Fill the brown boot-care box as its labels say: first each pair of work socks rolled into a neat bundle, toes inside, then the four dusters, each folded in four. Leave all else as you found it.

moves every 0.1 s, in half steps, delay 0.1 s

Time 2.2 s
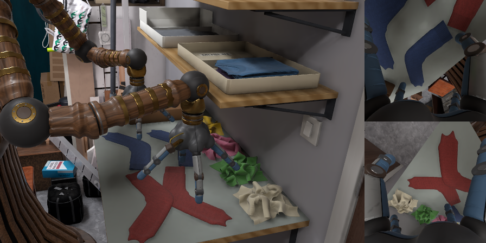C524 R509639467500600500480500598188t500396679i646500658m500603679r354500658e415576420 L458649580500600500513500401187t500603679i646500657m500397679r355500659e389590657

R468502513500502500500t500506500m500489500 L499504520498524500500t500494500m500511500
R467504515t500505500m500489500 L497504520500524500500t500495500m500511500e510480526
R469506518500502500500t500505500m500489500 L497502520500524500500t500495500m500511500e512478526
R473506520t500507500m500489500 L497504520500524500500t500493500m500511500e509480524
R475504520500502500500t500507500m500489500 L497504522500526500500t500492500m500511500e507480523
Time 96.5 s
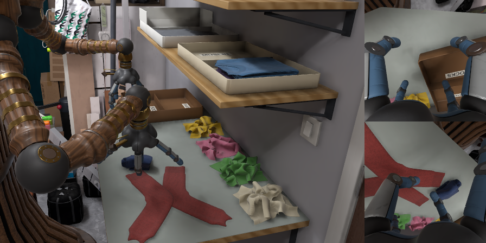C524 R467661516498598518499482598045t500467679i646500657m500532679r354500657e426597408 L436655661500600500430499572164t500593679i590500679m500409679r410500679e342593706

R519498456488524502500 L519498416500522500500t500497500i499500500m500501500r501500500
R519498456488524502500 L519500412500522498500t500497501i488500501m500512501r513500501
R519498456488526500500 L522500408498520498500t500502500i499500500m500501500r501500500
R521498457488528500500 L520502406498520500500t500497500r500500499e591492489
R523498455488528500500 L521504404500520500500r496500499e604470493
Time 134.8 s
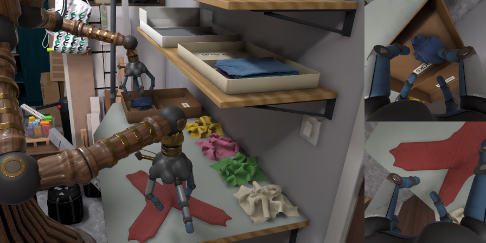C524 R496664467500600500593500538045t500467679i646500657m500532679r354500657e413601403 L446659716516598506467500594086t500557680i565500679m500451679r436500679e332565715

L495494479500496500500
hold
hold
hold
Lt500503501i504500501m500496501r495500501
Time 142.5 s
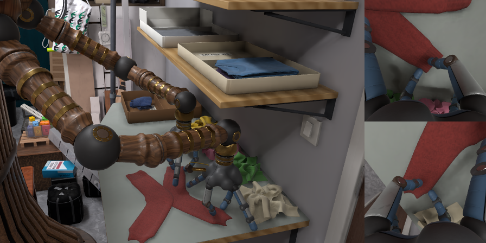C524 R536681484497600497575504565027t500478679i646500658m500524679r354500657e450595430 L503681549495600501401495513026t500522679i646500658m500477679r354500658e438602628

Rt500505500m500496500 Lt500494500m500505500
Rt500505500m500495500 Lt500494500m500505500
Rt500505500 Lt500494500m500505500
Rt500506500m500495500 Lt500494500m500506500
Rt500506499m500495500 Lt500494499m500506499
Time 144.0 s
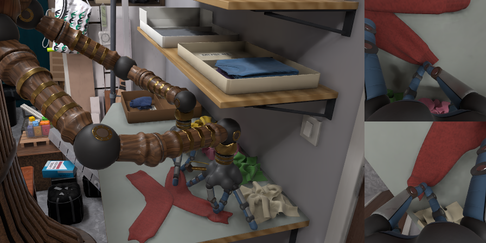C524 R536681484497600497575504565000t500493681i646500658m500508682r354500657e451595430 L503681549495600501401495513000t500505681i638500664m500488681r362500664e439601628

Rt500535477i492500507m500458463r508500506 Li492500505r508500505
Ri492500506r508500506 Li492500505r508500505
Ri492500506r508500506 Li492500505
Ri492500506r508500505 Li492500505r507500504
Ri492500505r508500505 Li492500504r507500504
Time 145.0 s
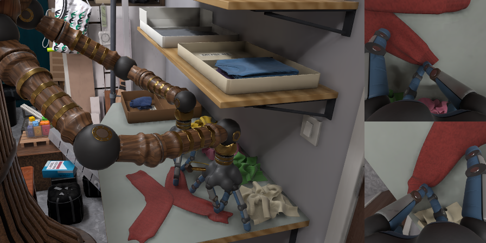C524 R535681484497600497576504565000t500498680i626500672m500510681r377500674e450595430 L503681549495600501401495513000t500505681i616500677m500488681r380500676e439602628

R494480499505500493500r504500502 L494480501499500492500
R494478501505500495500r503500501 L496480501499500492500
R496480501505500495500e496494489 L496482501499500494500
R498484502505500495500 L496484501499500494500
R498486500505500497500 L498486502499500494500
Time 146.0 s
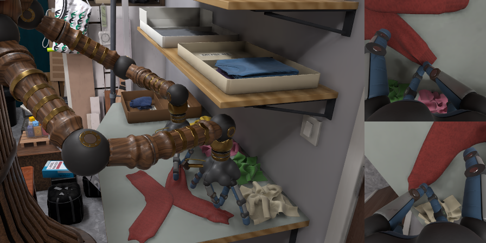C524 R535675484503600504575495565000t500495681i625500673m500511681r377500674e445595424 L503675549505600499401505512000t500504681i616500677m500488681r382500677e437602633

Rt500505496i507500495m500491495r492500495
Rt500508495i492500505m500487493r508500505
Rt500504497i492500506m500494497r508500506
Ri492500505r507500505
Rt500503498i495500503r504500502
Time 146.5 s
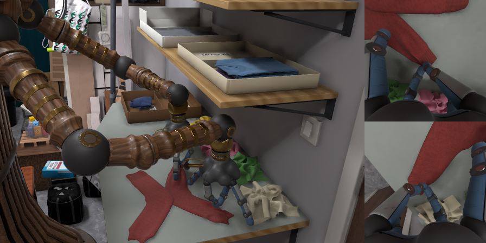C524 R535675484503600504575495565000t500493679i633500668m500508679r367500668e445595424 L503675549505600499401505512000t500504681i616500677m500488681r382500677e437602633

Ri498500501r501500500
R494492499503502494500i501500500 L496494501499498494500
R490482499508504487500i502500499 L494486501498496488500
R486476498513506484500t500503498m500496497 L490478499498494484500e493502519
R486474496515508482500 L490476499499494482500e493500519
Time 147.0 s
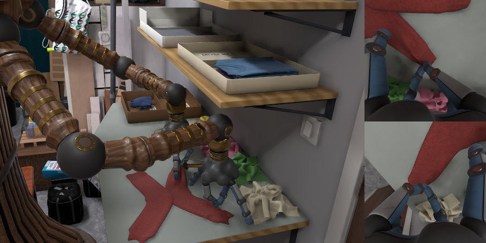C524 R535674483508599506576490564000t500492679i631500669m500508679r369500669e442596421 L503674549510600499401510511000t500504681i616500677m500488681r382500677e435603635

R487472494515508482500i501500499 L492476499499494480500
R484472496515508482500t500503498 L492476501499492480500
R482468495515510480500 L490474500499492480500
R483466493513512480500 L488472498499492478500
R481462493513514480500 L486468498500492476500
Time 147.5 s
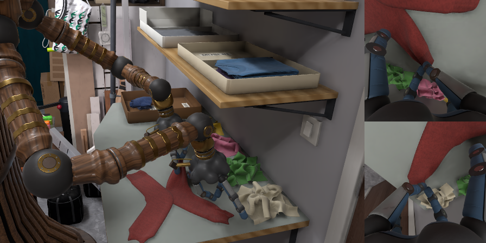C524 R532666482527595518577467555000t500492679i631500669m500508679r369500669e425604412 L501667548529596499404529504000t500504681i616500677m500488681r382500677e432605641

R477462494513514480500e433530486 L486466498500492476500
R475460492513514482500t500502498m500496498e437528490 L486464498499492478500
R475460492511516483500e444526496 L484464496501492478500
R473460492506516487500m500497498 L482464495501490480500
R471460494503514490500 L482462495500490486500e509494491
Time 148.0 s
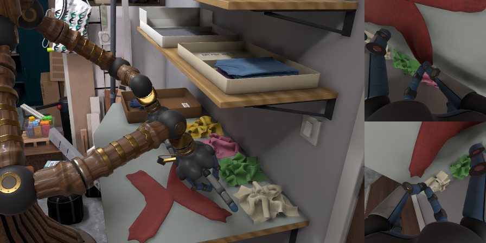C524 R526655480547585524576448538000t500492678i631500668m500508679r369500669e406612409 L499657547549587502413549496000t500504681i616500677m500488681r382500677e429607644

R469466493503514492500 L482462495501492490500
R469474491503514492500 L482464495503494490500
R469482491503512492500 L481472495501492492500
R469490493503510496500 L479482495501492492500
R467496493500510500500 L477488492501492494500
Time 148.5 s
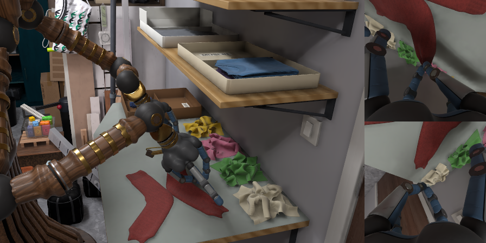C524 R519647477557580519576440526000t500492678i631500668m500508678r369500669e394618409 L494647546558581507419558490000t500504681i616500677m500489681r382500677e431606642

R469496493500510500500 L477494492500492498500m500542465
R469498493500510500500 L475496492500492500500
R467498491500508500500 L473498492500492500500e503504480
R474496496500506500500 L479498495500494500500t500499499i506500497m500502499r497500498
Lt500502498i516500491r486500492
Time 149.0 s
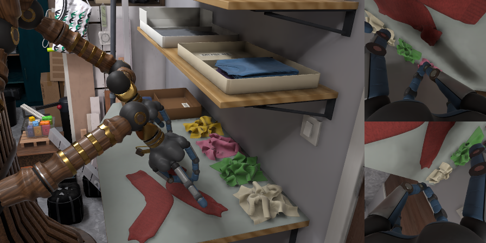C524 R510646474559579515577439519000t500492678i631500668m500508678r369500669e385621411 L488646544559580511422560484000t500503681i616500677m499491680r382500677e431608637

R498500502 L498500502i521500488r481500488
Lt500497496i519500488m500506497r481500488
R498498502 Lt500491494i498500501m500513493r502500501
Lt500487492m500517490
Lt500493495i492500505m500509494r508500506
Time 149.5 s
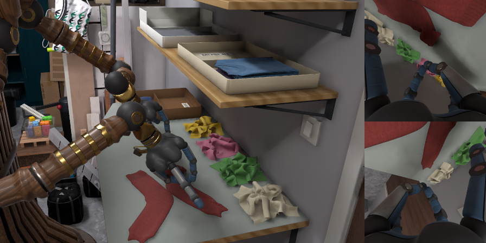C524 R509646474559580514578440518000t500492678i631500668m500508678r369500669e384622411 L487646543559580512422560483000t500507680i636500665m499492679r363500665e431609636

Lt500497498i492500505m501503498r508500505
Li496500503r502500501
L498500502t500496498i499500501r497500497
R503506505499506506500t500497500i503500498m500503500r497500498 L493512507501494504500t500502499i505500497m500498499r491500494
R511518510498514512500t500484501i509500494m500516501r491500494 L490530513500488510500t500514500i513500491m500484500r486500490
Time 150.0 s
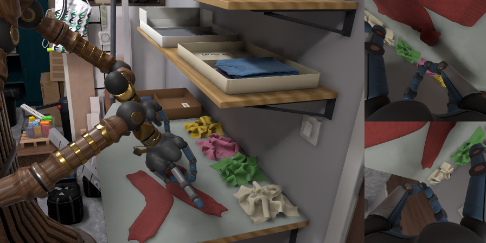C524 R509646474559580514578440518000t500492678i631500668m500508678r369500669e384622411 L487646543559580512422560483000t500508680i625500673m500492679r374500672e431609636

R516524513498518516500t500476501i512500491m500528502r488500491 L490540515500484512500t500524500i516500489m500475500r485500489
R518526513498520516500t500477500i512500491m500525501r488500491 L490542515500482512500t500522501i516500488m500474501r488500490e490518484
R518526513500522516500t500486500 L490538513500482512500t500516499
R520528513499522518500m500506500 L490534513500482514500
R520528515497524520500 L490530513500482514500t500503499m500497500
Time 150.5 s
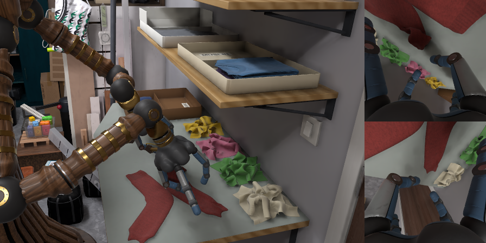C524 R514653476548588504587452504048t500466679i645500659m500534679r355500658e398624417 L485656547547586521419551472046t500532680i644500660m500467679r356500659e428614632

R522528517497526520500e574494531 L494524513500482514500i501500499
R526528518501526518500t500501500m500499500e570494533 L496516512498480514500
R526528518504528517500e561496537 L497510510494478513500t500499500m500501500
R524528518506530517500 L496508512492476513500
R524526518506530515500t500501500 L498506512492474513500e505498495
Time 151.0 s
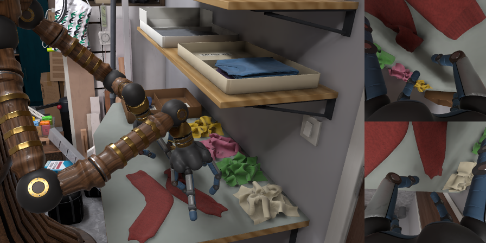C524 R520662480530595495593470480050t500465679i646500658m500535679r354500658e416624427 L483663550530592526420539455052t500535679i646500658m500464679r354500657e426618628

R523524520506528515500 L499504510490474515500e516484500
R524522518506528515500 L500502510490474515500e516480504
R524520518508528513500 L500504510490472515500e515480506
R522520517506526513500 L500504510488470514500e515482508
R518516517506524511500 L500502510488470514500e518476515
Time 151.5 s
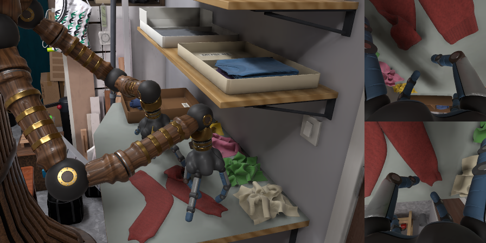C524 R527670485513599496587487452049t500466679i646500658m500534679r354500658e429622437 L483665553510597523430524432050t500535679i646500657m500465679r354500657e428615628

R518514515504522511500 L500502510488470514500e522470517
R516514515504520511500 L500500510488470514500e518472517
R516512515505518509500 L503498509487470516500e507488509
R509506509503512505500 L503500507486470514500
R501500504 L501500506484470510500
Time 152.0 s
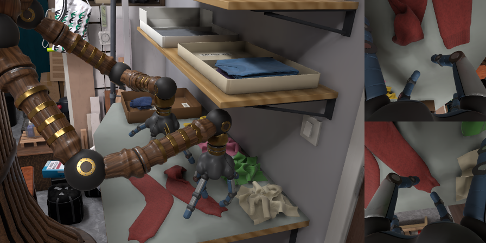C524 R532675489500600499576499435049t500466679i646500658m500534679r354500658e439619444 L483666555491599512452506413050t500535679i646500657m500465679r354500657e432610632

L501498506484470502500
L501498506482472497500
L501498508482472495500
L503500509483472493500e464528523
L505500507483474493500
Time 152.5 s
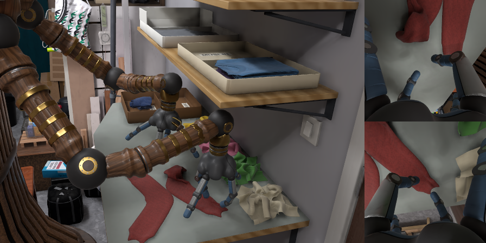C524 R533675490500600500574500433049t500466679i646500658m500534679r354500658e439619445 L484666555487599493478490403050t500535679i646500657m500465679r354500657e423618636

L505498507483476493500
L503498505483476493500
L503500507483476493500
L505500507485476494500
L505500505484478496500
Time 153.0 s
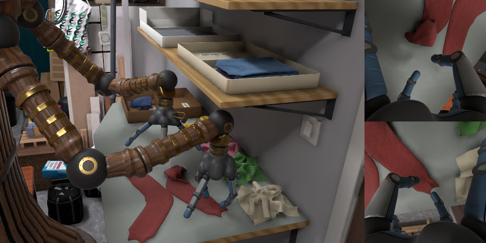C524 R533675490500600500574500433049t500466679i646500658m500534679r354500658e439620445 L486666556497597474501474403050t500535679i646500657m500465679r354500657e412626640

L505500505486478496500
L505498505486480496500e467520501
L505500505487480494500
L505500505487480494500
L503498505486480496500
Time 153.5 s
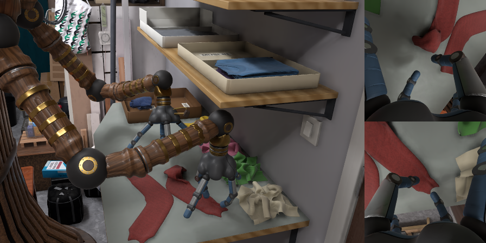C524 R533675490500600500574500433049t500466679i646500658m500534679r354500658e439619445 L489666557507593463518462409050t500535679i646500657m500465679r354500657e401634640

L503500505488482496500
L504500503492488497500
hold
hold
hold
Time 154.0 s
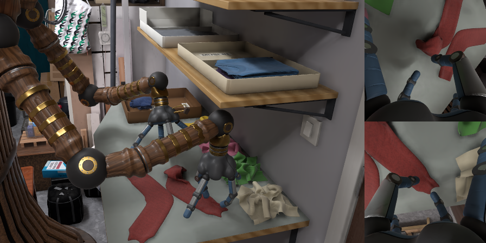C524 R533675490500600500574500433049t500466679i646500658m500534679r354500658e439619445 L491666557516588456530453417050t500535679i646500657m500465679r354500657e394639637

R495502503 L502498486
R493508505 L510500471e527488498
R493512505 L513502466500498500500e531486497
R493514503 L513502466e527488492
R495514503 L513504466e524490487
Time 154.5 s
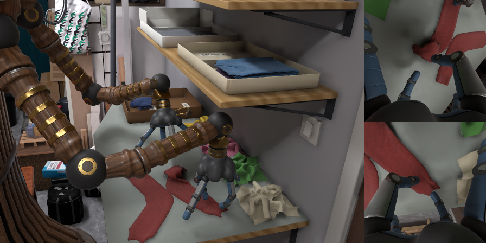C524 R532678490500600500574500433049t500466679i646500658m500534679r354500658e439620445 L493667551516588456531453417050t500535679i646500657m500465679r354500657e398637636

R495514503 L513506468500498498500e522490487
R496512501 L513510470
R498510502 L510512473498498500500
L510512477498498500500
L509514481500498498500
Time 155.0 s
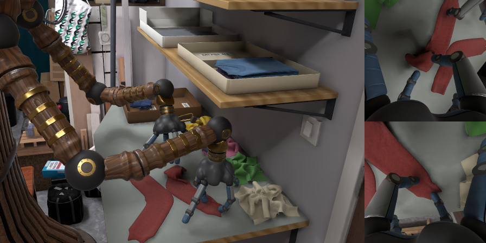C524 R532681490500600500574500433048t500466679i646500658m500534679r354500658e438621446 L497670542517588456532453418050t500535679i646500657m500465679r354500657e404634633

Rm500499500 L508518485500498498500
L505520491
L503524494
L503524496
Rm499500500 L500514498
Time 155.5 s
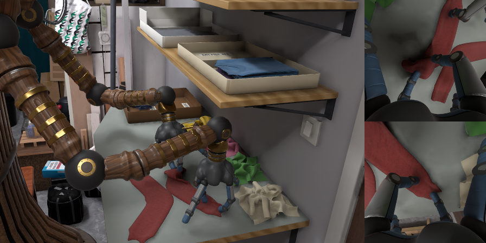C524 R532681490500600500575500433048t500466679i646500658m500534679r354500658e438621446 L500676538517588457533453418050t500535679i646500657m500465679r354500657e405634630

hold
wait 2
Rm500499500
R498502500t500505500m500495500
hold
Rm500495500
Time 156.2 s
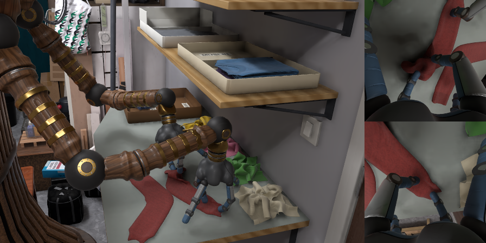C524 R532681490500600500575500433044t500468679i646500658m500532679r354500658e438621446 L500677538518588457533453418050t500535679i646500657m500465679r354500657e404635629

Rt500505500m500495500
Rt500505500m500495500
Rt500505500m500495500
Rt500505500m500495500
Rt500505500m500495500
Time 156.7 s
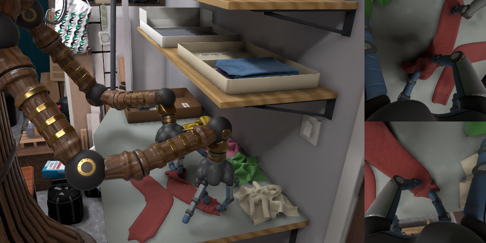C524 R532681490500600500574500433031t500475679i646500658m500525679r354500658e438621446 L500677538518588457533453418050t500535679i646500657m500465679r354500657e404635629

Rt500505500m500495500
Rt500505500m500495500
Rt500505500m500495500
Rt500505500m500495500
Rt500505500m500494500
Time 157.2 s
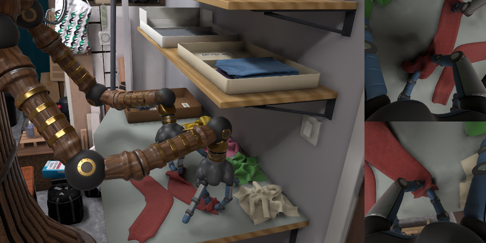C524 R532681490500600500574500433017t500482679i646500658m500518679r354500658e438621446 L500677538518588457533453418050t500535679i646500657m500465679r354500657e404635629

Rt500505500m500494500
Rt500505500m500494500
Rt500505500m500494500
Rt500505500m500494500
Rt500506500m500493501
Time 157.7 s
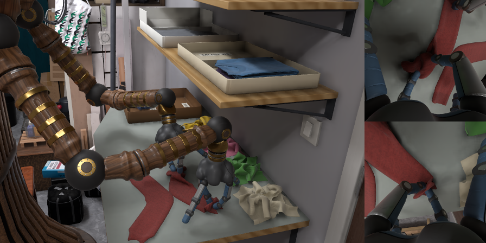C524 R532681490500600500574500433003t500489680i646500658m500511680r354500658e438621446 L500677538518588457533453418050t500535679i646500657m500465679r354500657e404635629

Rt500508495i499500501m500488493r501500501
Rt500521487i496500504m500471480r504500503
Rt500532478i493500506m500457466r508500506
Rt500533477i491500507m500455464r508500507
Ri490500508r508500506
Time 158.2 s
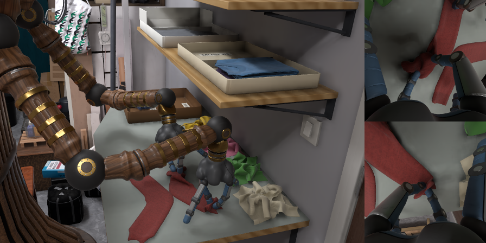C524 R532681490500600500574500433000t500490680i640500663m500510681r360500662e438621446 L500677538518588457533453418050t500535679i646500657m500465679r354500657e404635629

Ri493500505r508500506
Ri497500502m500455464r508500506
Ri498500501r503500502
Ri497500502
Ri496500503 L499500508500504500500
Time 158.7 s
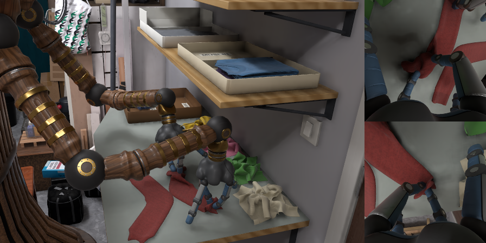C524 R532681490500600500574499433000t500490680i630500670m500509681r371500671e438621446 L500677538518588457533453418050t500535679i646500657m500465679r354500657e404635629

Ri495500503r501500501 L502500516502508500500e518486513
Ri498500501r503500502 L505498523506512503500
Ri501500499 L504498525506514503500
Ri499500500r501500500 L504500525506516501500
Ri497500501 L506500527506518501500
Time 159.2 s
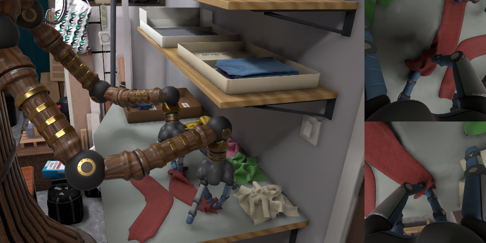C524 R532681490500600500574499433000t500490680i627500672m500509681r373500673e438621446 L501677543512590458525457413050t500535679i646500657m500465679r354500657e408632632

Ri496500502r500500499 L506500529510518503500
Ri495500502r504500502 L508500529514518502500
Ri495500502r506500503 L508502527516518502500
Ri495500502r507500504 L508502527516516502500
Ri495500502 L508500527514516500500
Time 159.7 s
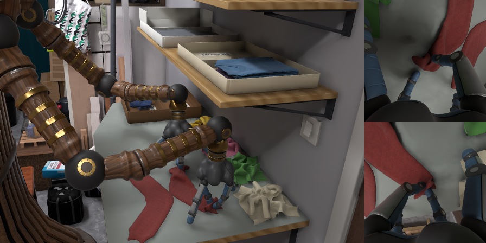C524 R532681490500600500574499433000t500490680i619500675m500509681r378500674e438621446 L503678551504595468510467406050t500535679i646500657m500465679r354500657e415625634

Rr504500502 L506502525512514500500
L505502523512512502500
L505502521512512502500e526472502
Rr501500500 L504500515508510499500
Rr501500500
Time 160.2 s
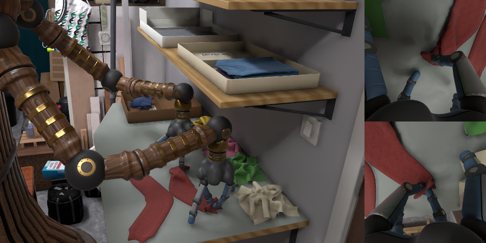C524 R532681490500600500574499433000t500490680i616500677m500509681r382500677e438621446 L505679557500598479497479402050t500535679i646500657m500465679r354500657e422619635

Rr502500500
hold
hold
L495488507502504500500
L488468514506510501500
L483458518506514499500
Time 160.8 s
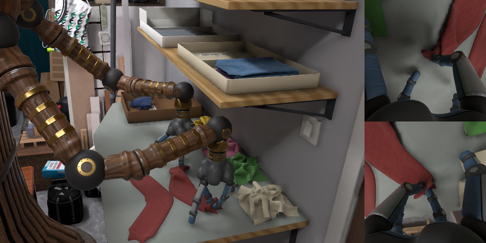C524 R532681490500600500574499433000t500490680i616500677m500509681r385500677e438621446 L505677559499598481494481402050t500535679i646500657m500465679r354500657e423618636

L479460517506516499500
L480470515506518499500
L482482515506520499500
R493496505502500498500 L480492515504522501500e506488517
R489480508507498493500 L478494515502524500500
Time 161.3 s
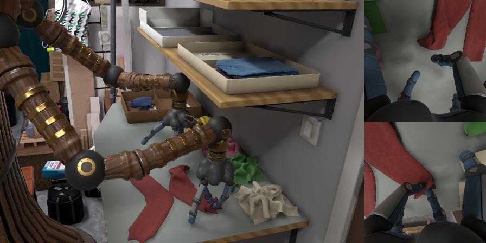C524 R532681490501600500574500433000t500490680i616500677m500509681r385500677e438621446 L500670563498599486476486404050t500535679i646500657m500465679r354500657e423616640

R486464510510496487500 L475494517502526498500
R484458510512496488500 L474492514502526498500
R482460511512496488500 L474492514502526498500
R482464511512496488500e473512490 L474494514502528498500
R482466513512494488500 L472496514502530498500
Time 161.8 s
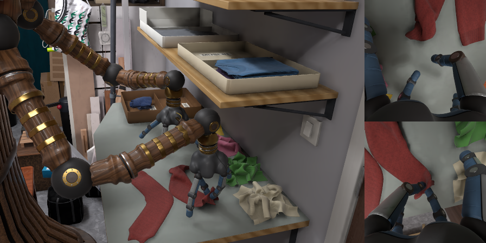C524 R529672493512599510576498436000t500489680i616500677m500509681r385500677e429626443 L493668567497599489453489413050t500535679i646500657m500465679r354500657e421615646

R482466513512490488500 L472496514502530498500
R479466517512488486500 L470494514502530498500e497490522
R477464519512488486500 L469496516502530498500e498488524
R473464520514486486500 L468496513502532498500
R473466518515486484500 L466496513502534498500
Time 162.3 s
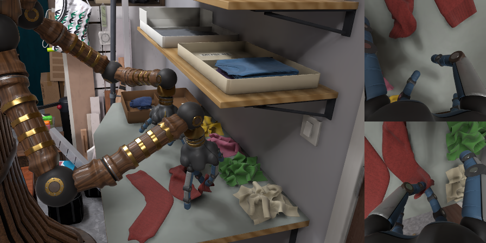C524 R524662498523594524582494443000t500489680i616500677m500509681r385500677e419632442 L485667571497600493428492431050t500535679i646500657m500465679r354500657e419613652

R471466520515486484500 L468496513502534498500
R470466522515486484500 L468496513502534498500
R470464522517486482500e458520508 L466496513503534496500
R471464520517484482500e458520510 L466498513505534497500e496486524
R471462516513482482500e463518515 L466498511504536499500e499482522
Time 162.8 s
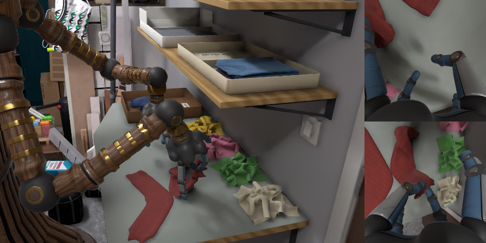C524 R517652504534585541588487454000t500489680i616500677m500509681r385500677e406639444 L476667574498600496409497458050t500535679i646500657m500465679r354500657e416612659

R471464516509480483500e470514512 L468498513502536498500e496484524
R471464516507478483500e475510506 L468498513502536498500
R469462516505478481500e477508505 L468498513502536498500
R470460514505476481500 L468498513502536498500
R470462514505476481500 L470500514502536498500
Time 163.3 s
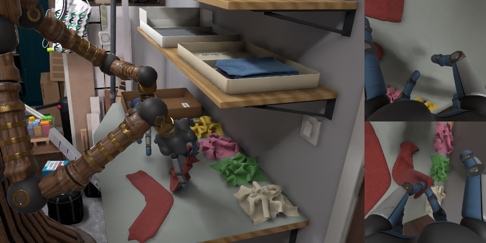C524 R509641509539574554592473471000t500490680i616500677m500509681r385500677e396643448 L468666578500600499400500493050t500535679i646500657m500465679r354500657e414608666

R470464514503476480500 L472498512500536500500
R470462512503476480500 L472498512500536502500
R470462512505474481500 L472500512500536502500
R470464512505474479500 L472500512500536500500e499476522
R470464512505476479500 L474498512500536500500
